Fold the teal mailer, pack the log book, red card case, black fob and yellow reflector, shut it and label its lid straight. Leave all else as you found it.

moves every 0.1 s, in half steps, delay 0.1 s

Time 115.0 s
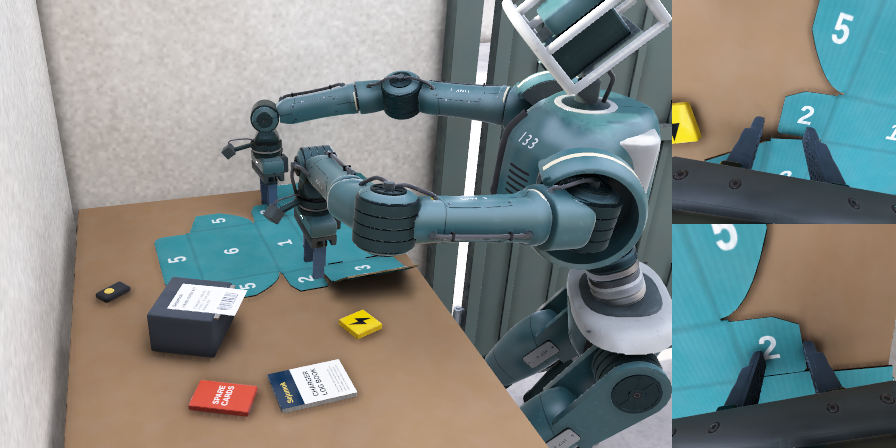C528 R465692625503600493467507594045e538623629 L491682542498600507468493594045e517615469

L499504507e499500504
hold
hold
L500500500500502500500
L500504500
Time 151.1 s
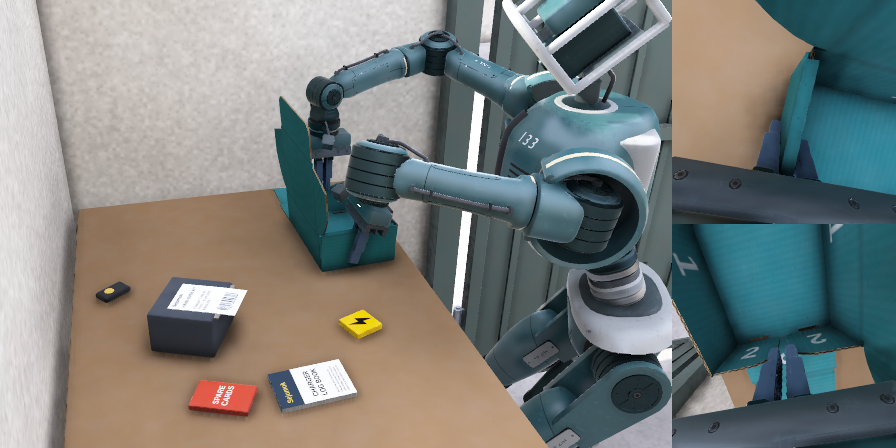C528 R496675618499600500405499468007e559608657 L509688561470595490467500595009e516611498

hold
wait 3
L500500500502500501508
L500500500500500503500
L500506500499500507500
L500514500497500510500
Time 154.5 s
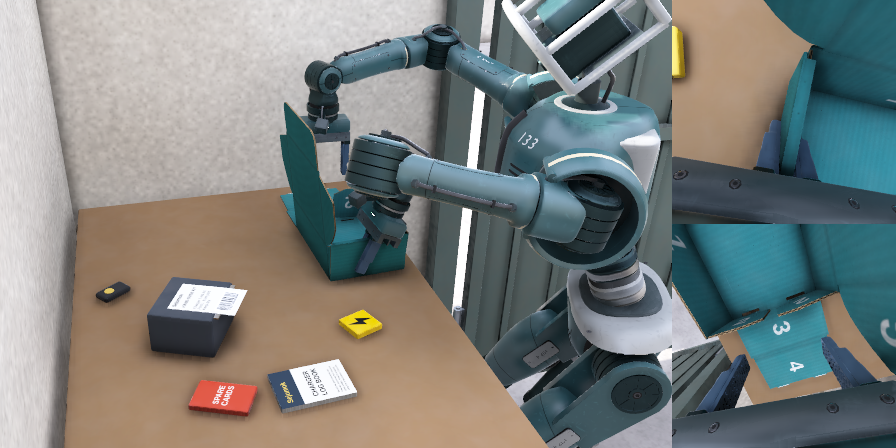C528 R495667619501600499401500484081e560604657 L512688552460591486468500595009e516607494

R491510526498570496500 L508500478
R491512526498570496492 L508500478
R491510526497570497500e502500501 L507500479
R491512526498568499493e502498501 L505500478
R491522526500568497500e499506502 L507500479
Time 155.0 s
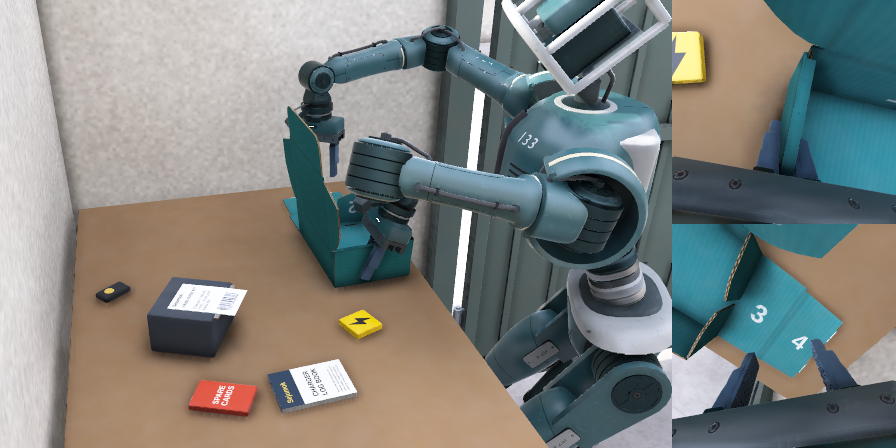C528 R493670627503600496414505551058e560605657 L515688545460591486468500595009e516607488

R491536526498568496493e496514502 L507500482
R491546524497566497500e497518503 L504500485
R492548522497562497500e497520503 L503502490
R494542516500548497500 L501504496
R495528512500532500500 L501506498
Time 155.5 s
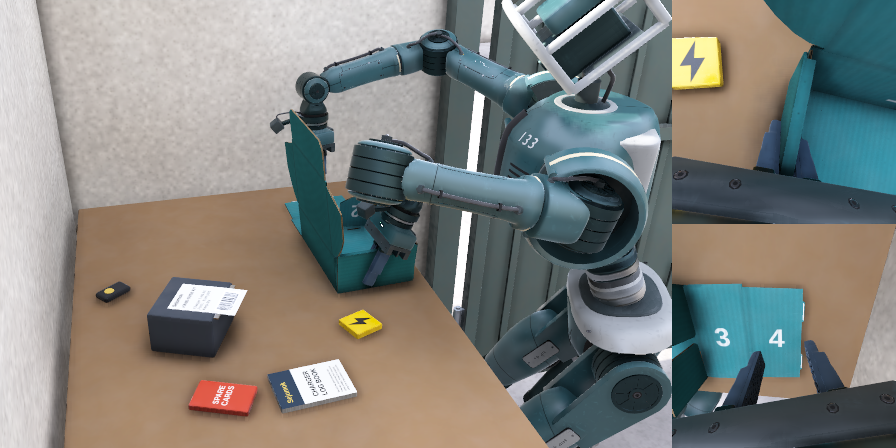C528 R491679633503600493454508588048e560608657 L516688541460591486468500595009e516606485

R498514506500514500500 L500508500
R497504503500504500497
hold
hold
hold
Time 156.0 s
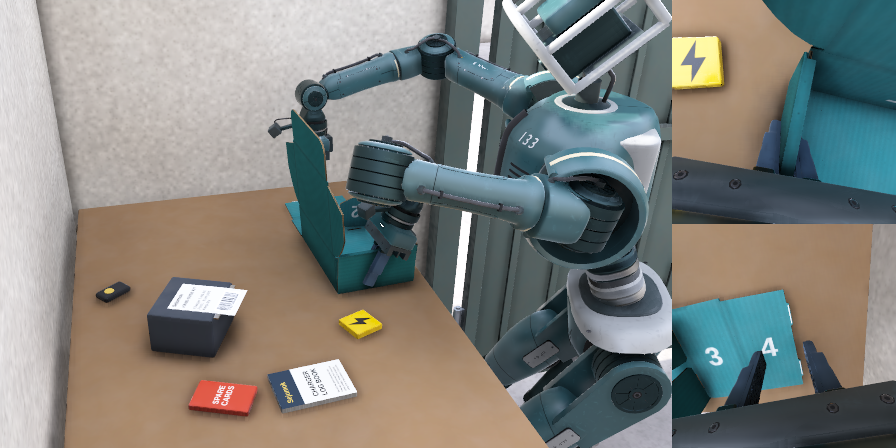C528 R490683635502600493468508594045e559610657 L516688541460591486468500595009e516606485

hold
R506524499
R510548500500502500500
R508548499
R504530495
R503516490
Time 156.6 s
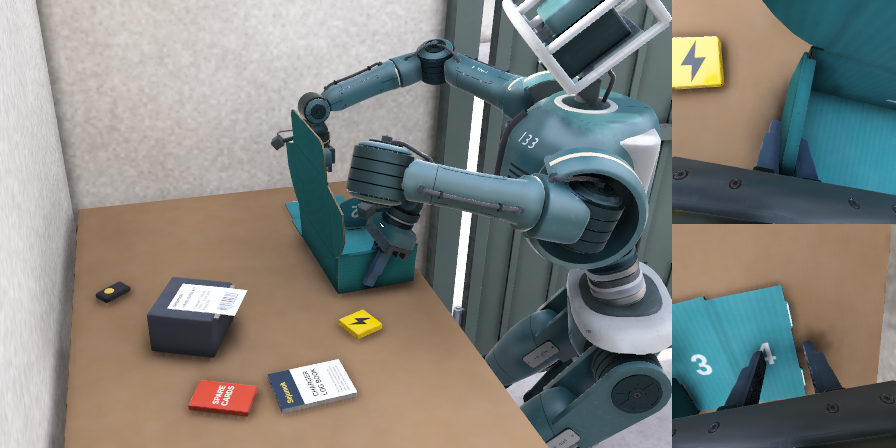C528 R492691634502600493469508595045e559614658 L516688541460591486468500595009e516606485

R505506488
R504504485498500499500 L499506504
R503504487 L498506506
L498506506
R502502491
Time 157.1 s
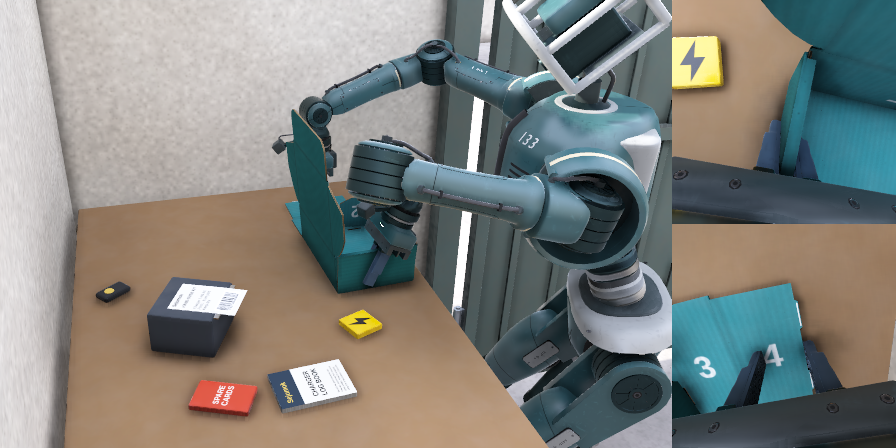C528 R492692632502600493469507595046e559613658 L516688542460591486467501595009e516606486

R502496491e501490498
R502490491498500499500
R502480491500500500500
R503476490502500501500
R504472485
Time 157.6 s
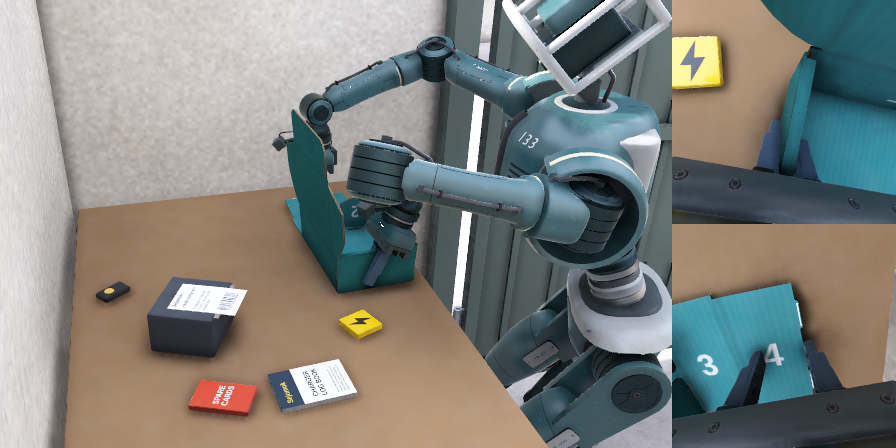C528 R492688632501600495469505595046e560611658 L516688542460591486467501595009e516606486

R504472483
R505472481493498496500
R506472477485498493500
R509472471478498492500 L499506502
R512474463474498491500 L500506497
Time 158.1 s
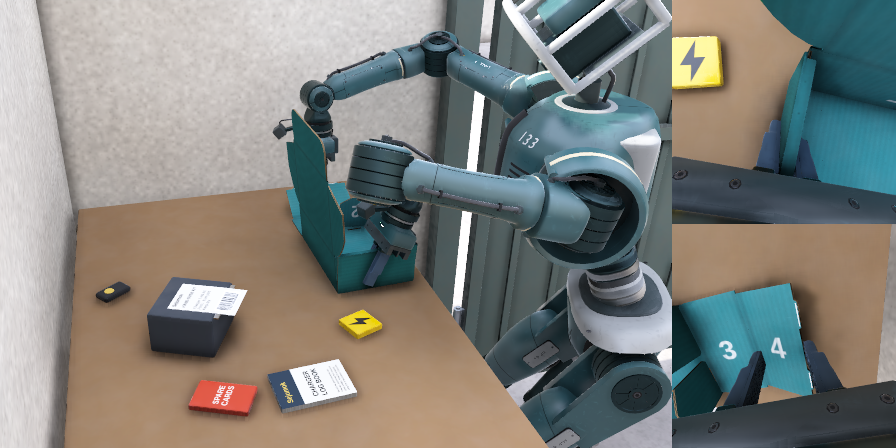C528 R493680629504599489469512594046e561609659 L516688542460591486467500595009e516606486

R514474455474500491500
R515472453478500492500
R514470455e501488498
R511472465498500499500e501480496
R500486500506500502500e500486497
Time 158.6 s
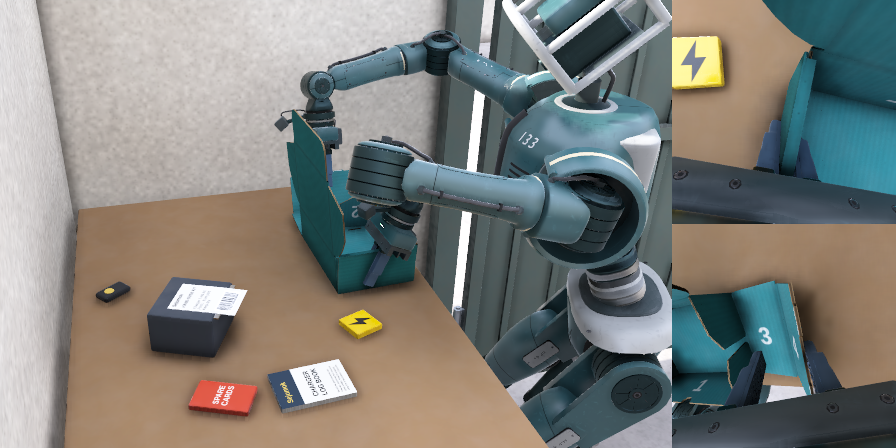C528 R497672618508597476470526592045e561607659 L516688541460591487468500595009e516606485

R487502541510498503489e498498499
R476512573513500503500e500502500
R472514584515500504479
R474514575512500505500
R479516560510500503487
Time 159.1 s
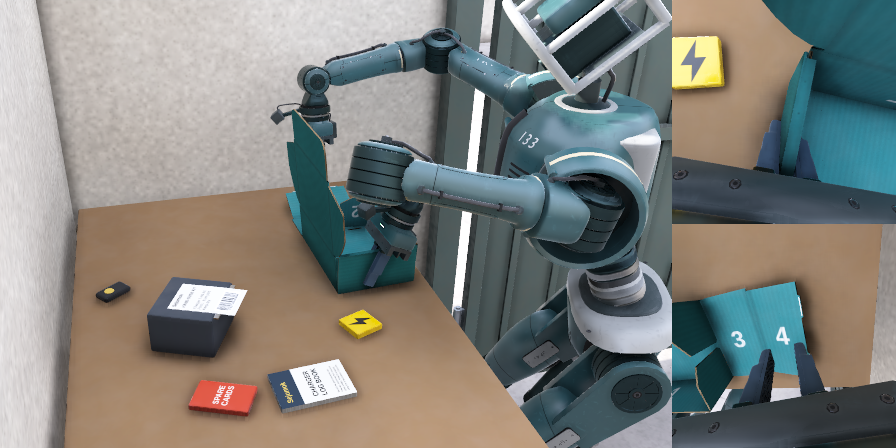C528 R492674633505599485469515594021e561607659 L516688541460591487468500595009e516606485

R484514544
R490510531504500501500
R494506516
R496502505
hold
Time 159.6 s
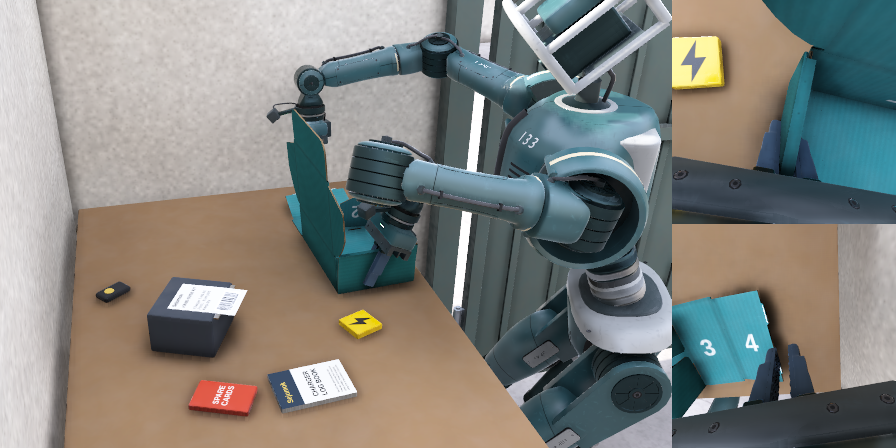C528 R489677642504599490469511594012e560609658 L516688541460591487468500595009e516606485

hold
R498522506 L501506498500500500490
R497546510502500501500 L503506500
R498560506e494518498
R501558496498500499500
R504540483493500496500
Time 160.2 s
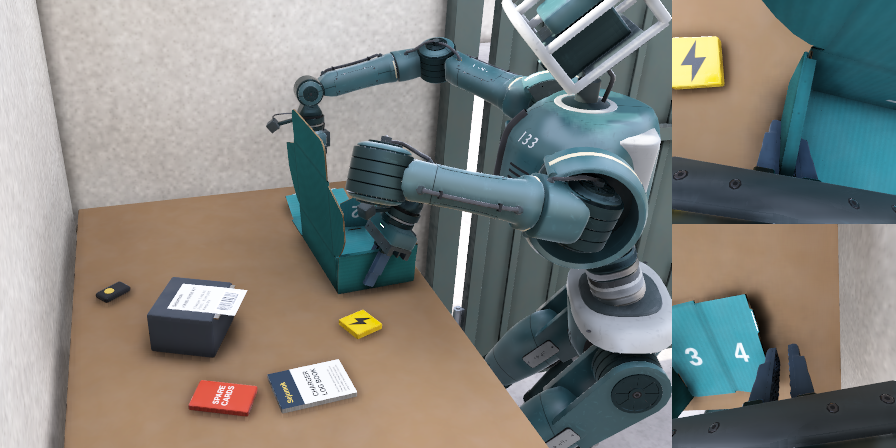C528 R489686643503599490469510594012e559614658 L516688541460591487468500595009e516606485

R506516477487500497503
R509488476487500497500 L503510500
R509470479490500497504 L503512500
R510462472491498495500
R511458468493498496505 L502512501500498500500
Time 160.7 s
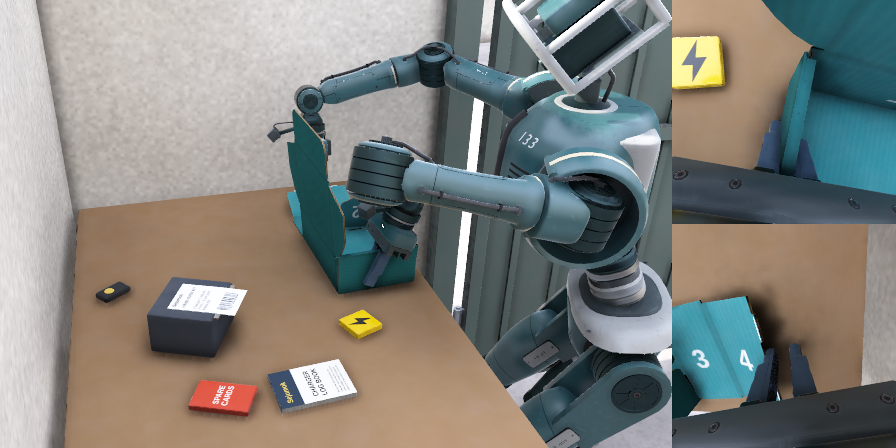C528 R490686638506598481469520593015e560614659 L516688541460591487468500595009e516606485

R510460469493500496500
R509460471493500496509
R509462474490500497500e503482500
R511466468490498497514
R513474459488498495500
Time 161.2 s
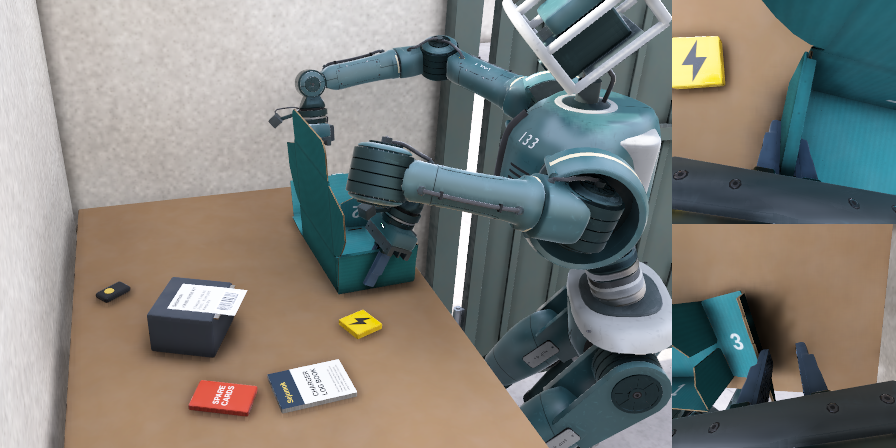C528 R492676632508596474470527592028e561611659 L516688541460591486468500595009e516606485

R517480452482500493520
R521490440476500491500
R525498429472500490520
R524504424471500491500
R524506427474500491510e497512500
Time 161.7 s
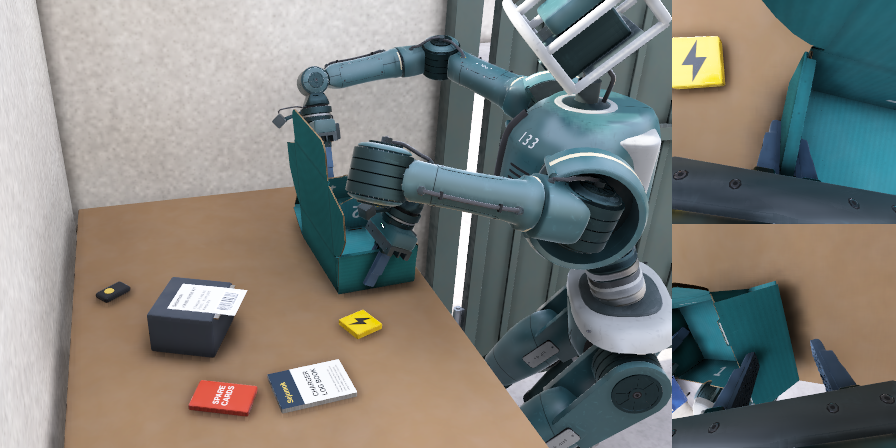C528 R498671615515588456472547584070e562613660 L516688541460591486468500595009e516606485

R523508428
R522508433500498500497
R516510440509502508500
R509512448516506516492
R503520461517506520500
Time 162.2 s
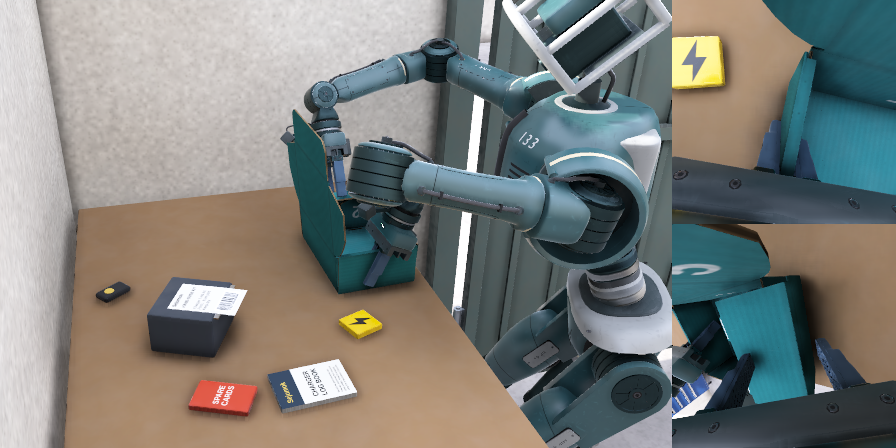C528 R503673599515585450473552581072e561612659 L516688541460591486468500595009e516606485

R499528473517506520494
R493536486519506521500
R491540495522506521490e495480491
R492538501520504519500
R492536501517502520487
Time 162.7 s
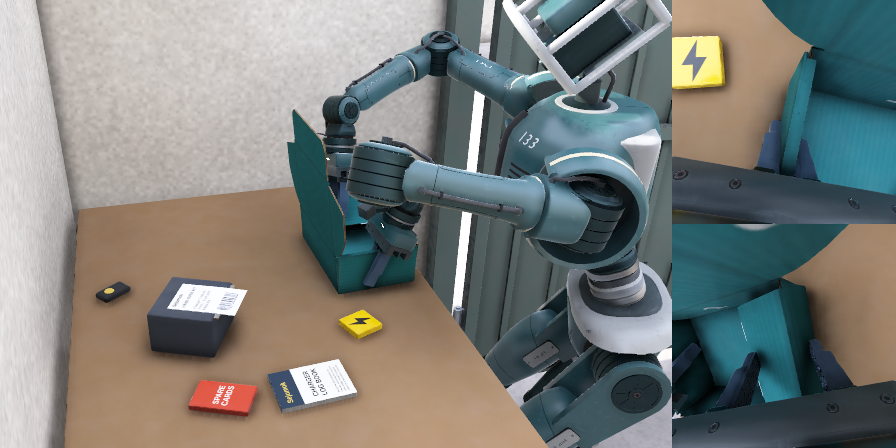C528 R503680593493595469470528591052e560606657 L516688541460591486468500595009e516607485

R490532502515502520500
R489528501515502520492
R489528501512502517500
R490528500507502516500
hold
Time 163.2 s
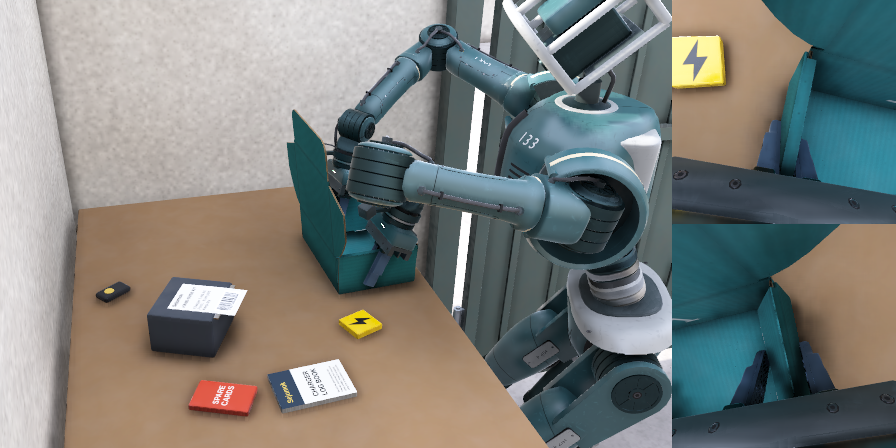C528 R500687594475595483468509594037e559604656 L516688541460591486467500594009e516607485

R497512503502500504485
R495506509504500501500
R495504512507500501490
R494502513507500501490
R493500518507500501490
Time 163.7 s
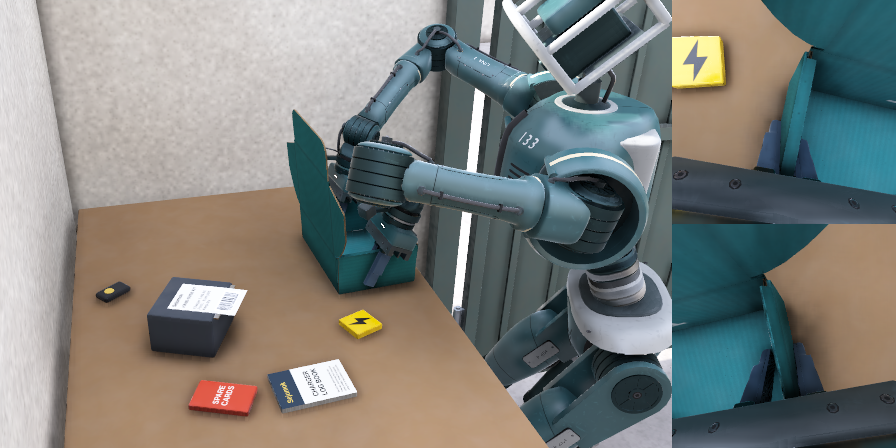C528 R499688595471595488468503595020e558604655 L516688541460591486467500594009e516607485

R495498512504500501492
R496498507503500500493
R497500503502500501494
R497500500502500501495
hold
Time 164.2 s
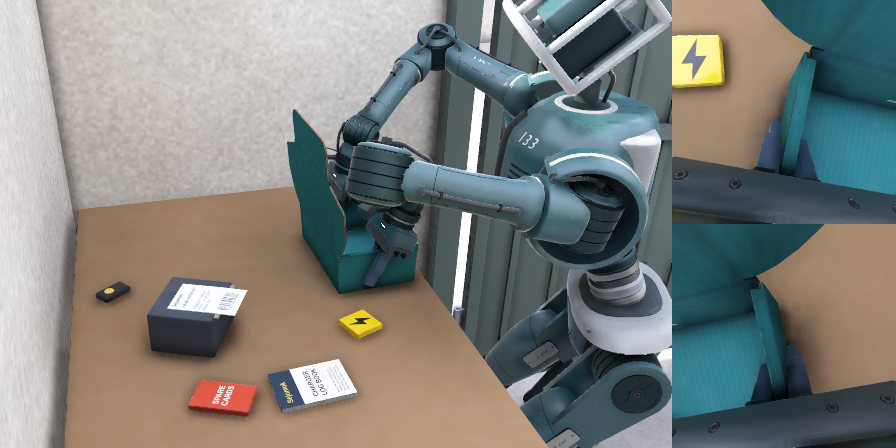C528 R499688597471595490468500595009e558604655 L516688541460591486467500594009e516607485

hold
hold
hold
hold
R497500500499500502508 L501512498500500500508
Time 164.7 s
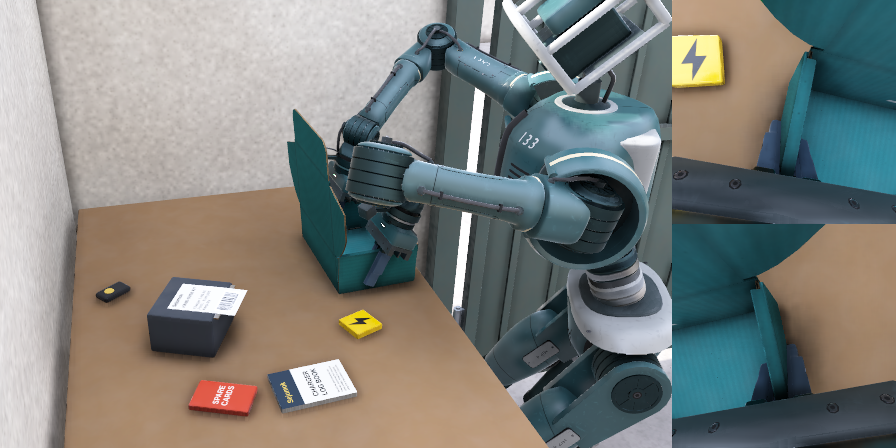C528 R499688597471595491468500595009e558604655 L516688541460591486467500594009e516607485

R497502500497500503500
R499508502496500507500
R499514502497500510500
R500518500497500510500e507520514 L500518500e499502507
R500522500498500509500e507528516 L500522500500502500500
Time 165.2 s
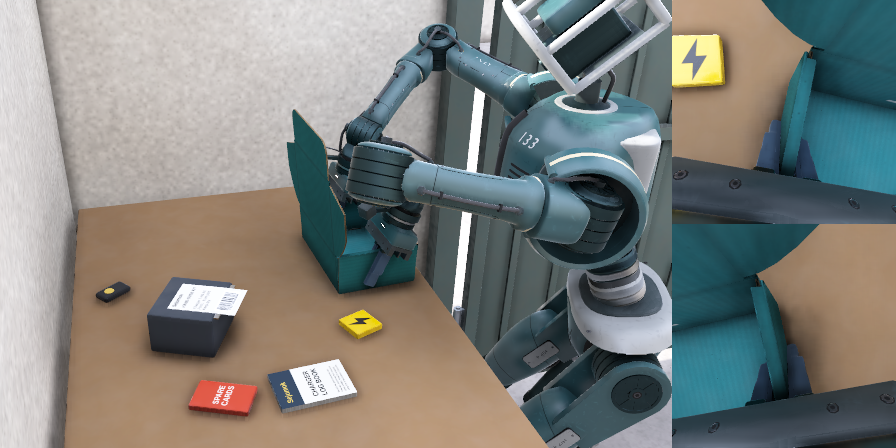C528 R499688597465593488468500595009e560605657 L516688541460591486467500594009e516606486

R502526501498500509500e505530512 L500526500
R502528501498500509500e509530515 L498528499
hold
R503528503498500506500
hold
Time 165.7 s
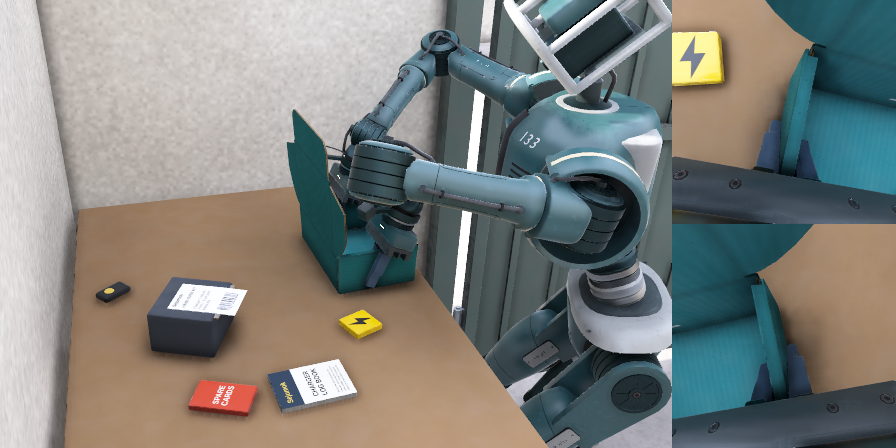C528 R498689597462592487468500595009e561608659 L517689541461591487467500594009e516606485

hold
hold
hold
R503528503
R502528501 L497528500
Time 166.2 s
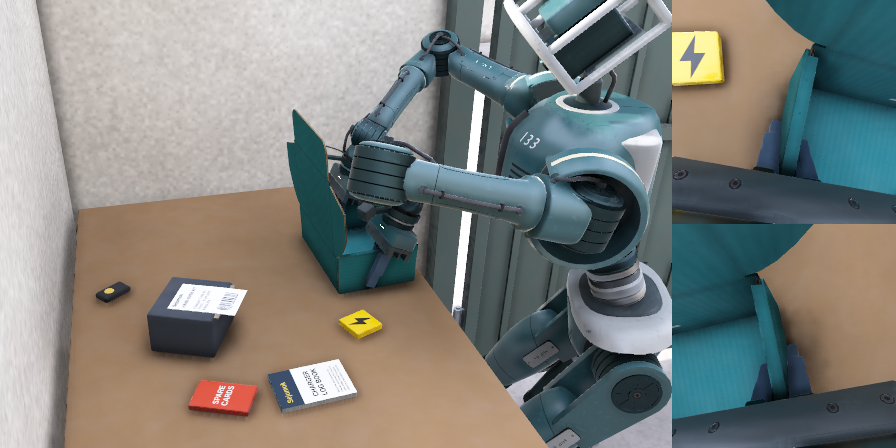C528 R498689597462591487468500595009e561609659 L517689541462591487467500594009e516606485

R500530500 L497530500
hold
R500528500499500504510 L497530500499504504510
R500528500499500502503 L497528500497504503500
R500528500500500500515 L498528496496502502511
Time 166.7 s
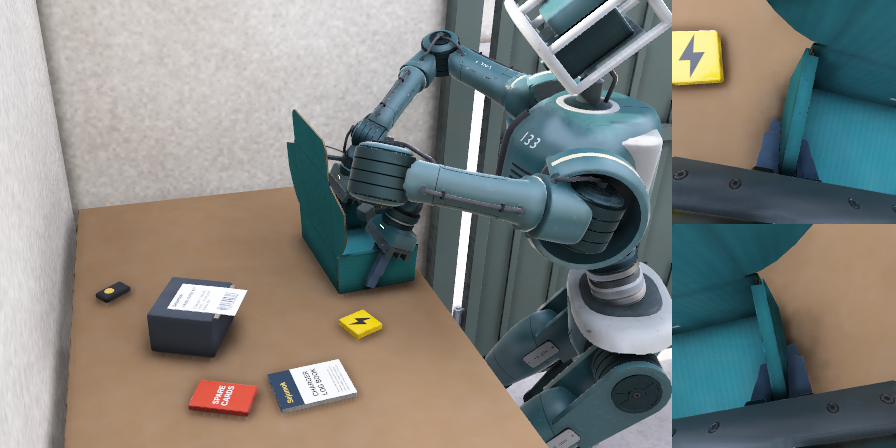C528 R498689597461591487468500595014e561609659 L517689542462592488468499595019e516607485

R497524503503500503500 L498526493493500502500
R496524505507500504524 L498524490489500501514
R495524509513500506500 L497524487483500502500
R494522511516500508510 L497524485480500502510
R494522513518500510500 L497524485477502499500
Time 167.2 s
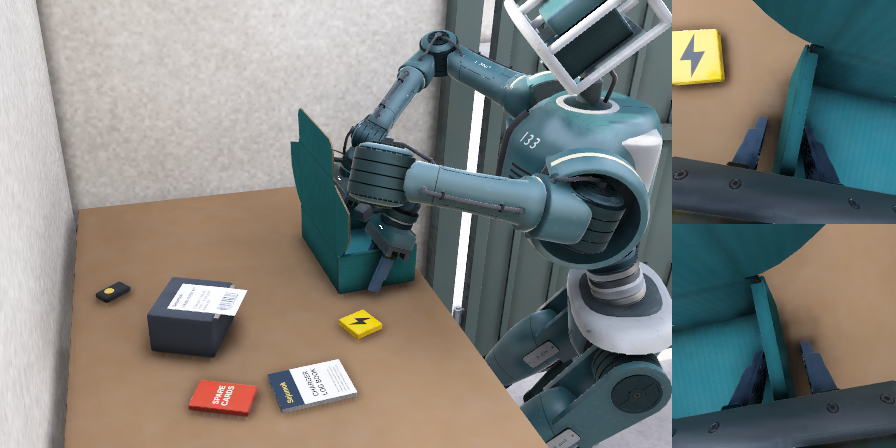C528 R498689598460592493468493594044e559608657 L517689541466592483468506595044e516607487

R494524511516502508500 L497524485477502499500
R496524507511502506500 L497524487483500502500
hold
R497524503
hold
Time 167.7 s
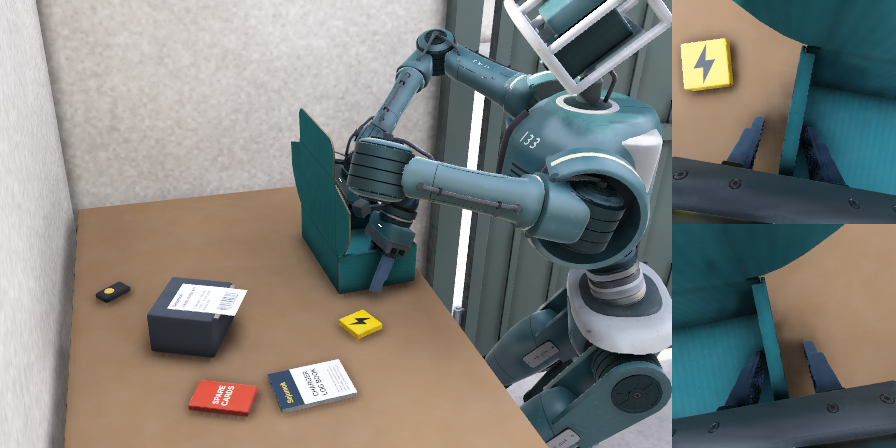C528 R497689599457590501468484593045e558607655 L518689540467591476470514594045e516607489

hold
R500510503500502497497 L498510493494498501497
R506490502498502490500 L501490496501496496500
R512456502497502479500 L506456502511496486500
R517422501497504469500 L511422512520498475500e510468441
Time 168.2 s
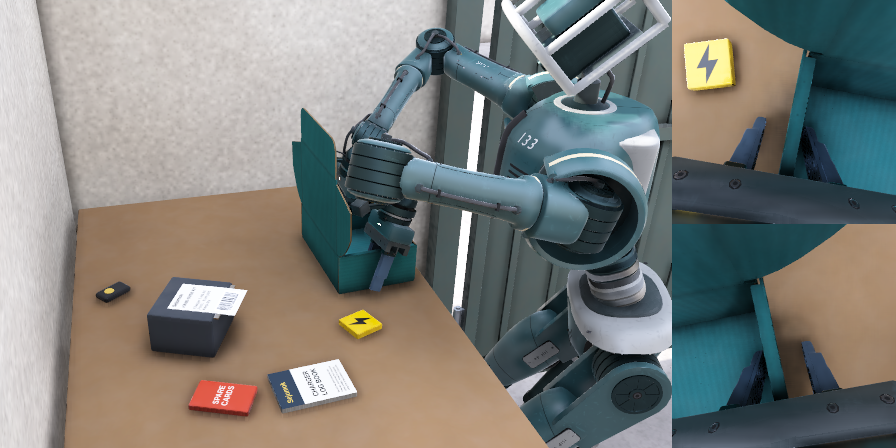C528 R499685600465594500468488594042e559605656 L518685540472594479469511594042e516605484

R521408499498504459500 L514408514525498466500e513470431
R521412497500502453500 L514410514527496465500
R518432494501500462500 L511430512521498471500
R512454495500500474500 L506454508515498479497
R507480501500502487500 L505480504507498488497
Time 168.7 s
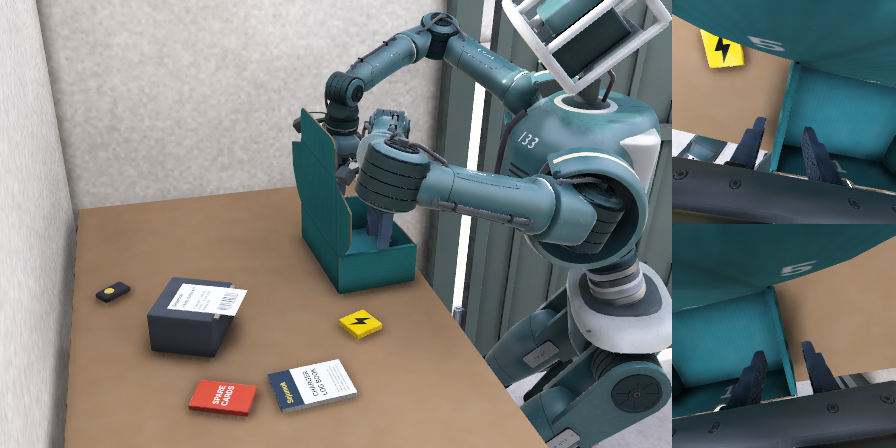C528 R503666599496600500467499595042e558597652 L521665543497600498469501595042e519601471

L502496501
R500502500
hold
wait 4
R500504503 L500502500
hold
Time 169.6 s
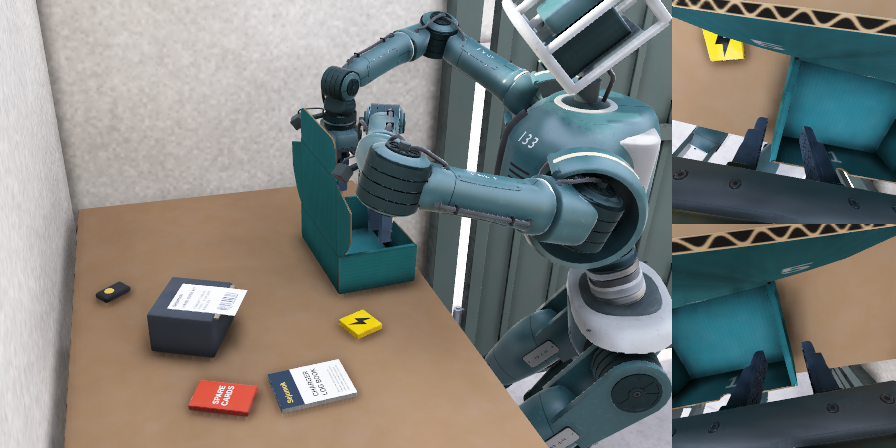C528 R504664599500600500468500595042e557596650 L521664543500600500468500595039e519601469

L502502501
hold
L500502500
B499500499
B493501491
B482504475
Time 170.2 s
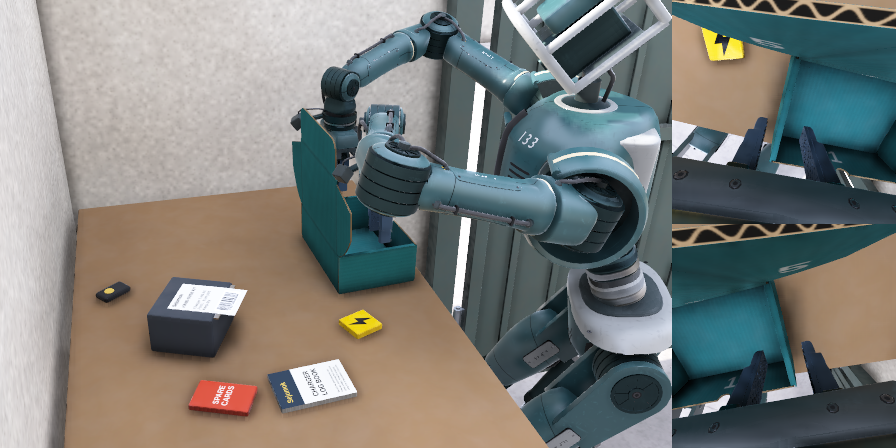C528 R504664600500600500468500595042e559596651 L522664544500600500468500595039e519601470

B469507458
B459510445
B453511437
B451512432
B453512435
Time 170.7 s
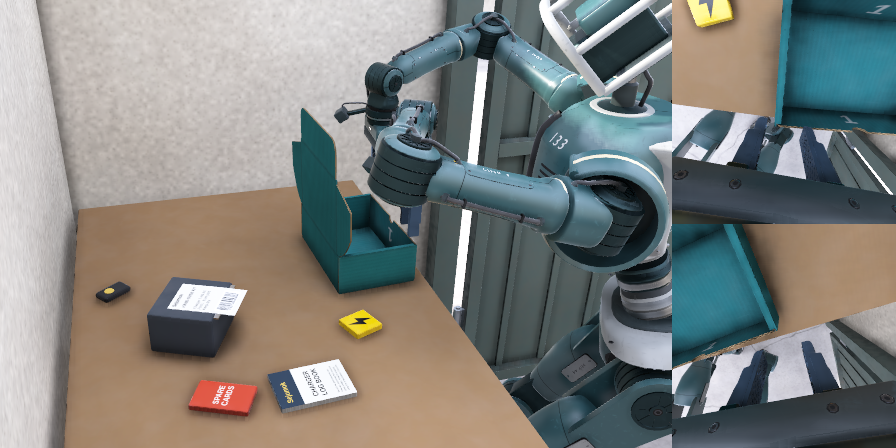C528 R535664610500600500486500599042e602596650 L542664552500600500486500599039e527601481

B458511442
B467508454
B478505470
B491502488
hold
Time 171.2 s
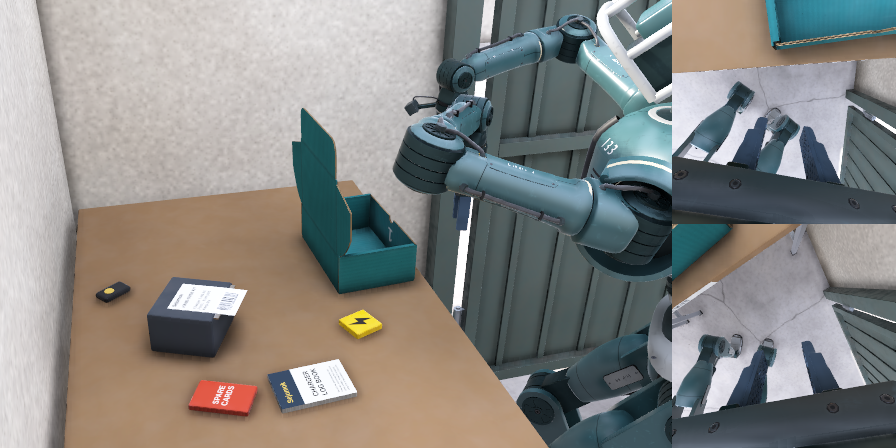C528 R564664615499600500503500600042e632596644 L561664556500600500503500600039e533601488

hold
hold
hold
hold
hold
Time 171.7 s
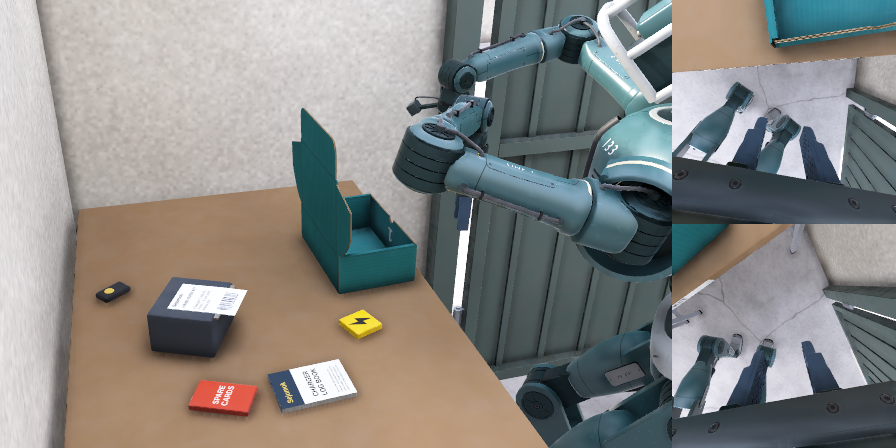C528 R564664615500600500503500600042e632596644 L561664556500600500503500600039e533601488

L490500487500498500504
L480498468500496500511
L462498443500494500500
L449500424500492500508
L439500411500490500500
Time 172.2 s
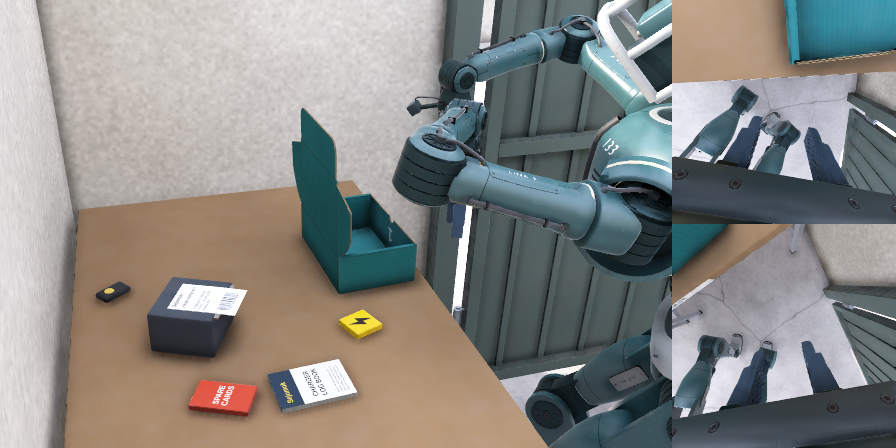C528 R564664615500600500503500600042e632596644 L554664545500600500499500600057e532603474

L436500405500490500508e515514388
L435500402499490502500e524514390
L435500402499488502508e531518396
L434500404497488500500
L434500404497490500507
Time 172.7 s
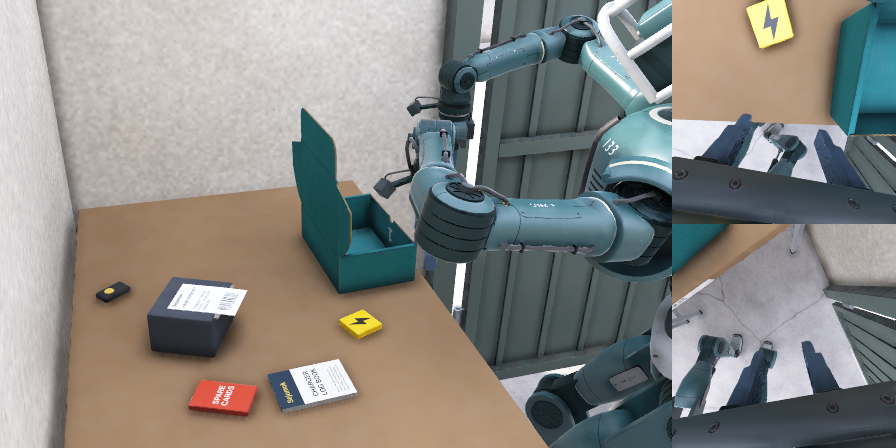C528 R564664615500600500503500600042e632596644 L537664519500600500489500599074e539608445

L432500407500490500500
L427500409500488500508
L424500413499488502500
L421502417499490502507
L422512422497490500500
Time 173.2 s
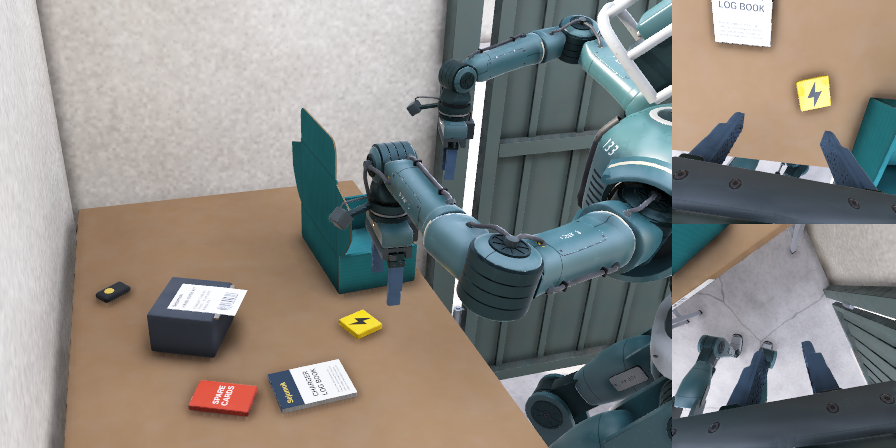C528 R564664615500600500503500600042e632596644 L520664497500600501480499598093e548614430

L423524426497490500506e517510480
L428544430499490502500e511510486
L430558434502492501506e506512492
L436564439500492500500e501510498
L442562447499492502500
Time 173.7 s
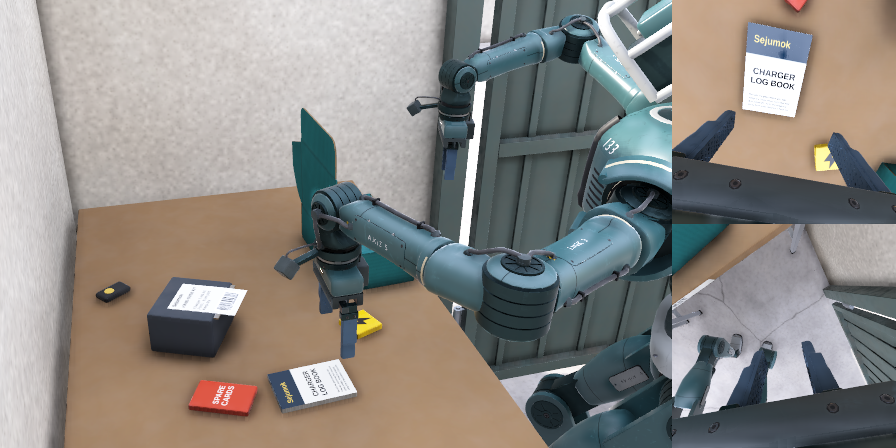C528 R564665615500600500503500600042e632596644 L499676476501600500471500596108e552618425

L457546461499494502500
L472532474
L486514489
hold
L500500500
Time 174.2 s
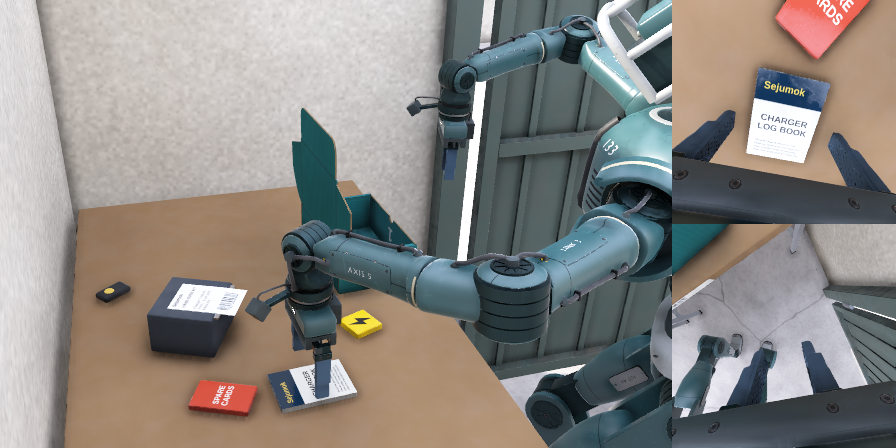C528 R564664615500600500503500600042e632596644 L492683470500600500468500595108e551620426

hold
hold
hold
L499498502
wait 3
L502514501500498500500
L506530502
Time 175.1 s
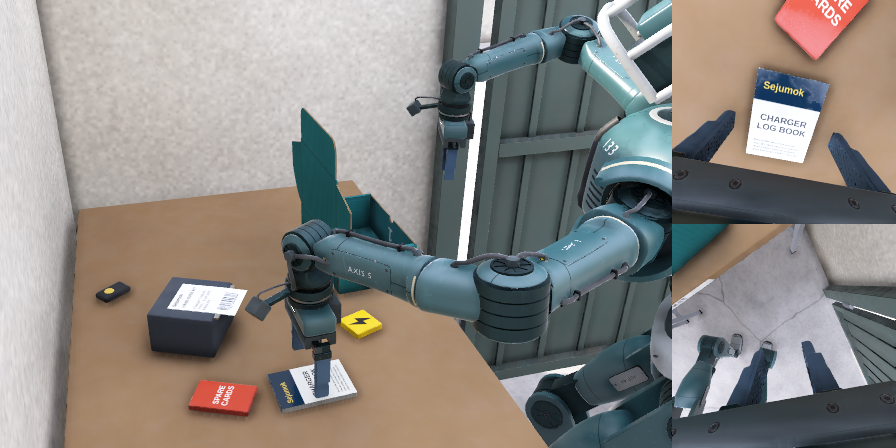C528 R564664615500600500503500600042e632596644 L492683470500600500468500595108e551620426

L506536502
L503530500500500500496
L500520500
L500512500500500500496
L500506500
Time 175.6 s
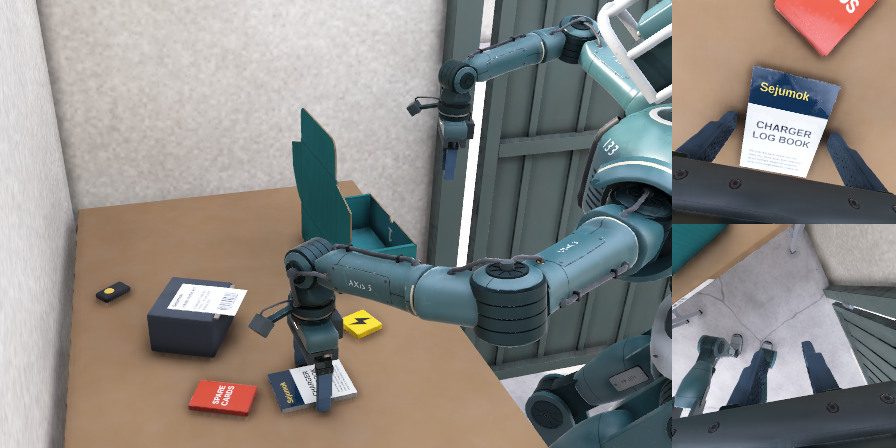C528 R564664615500600500503500600042e632596644 L493691471500600500467500594101e550621426

L500502500502500501496
hold
L500500500500500500496
hold
L500500500500500500496
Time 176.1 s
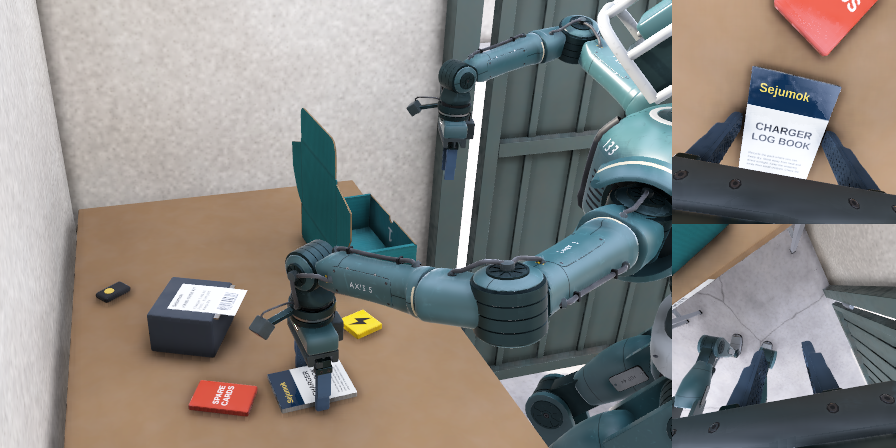C528 R564664615500600500503500600042e632596644 L493691471500600500467500594093e550621426

hold
L500500500500500500496
hold
L500498500500500500496
L500490500
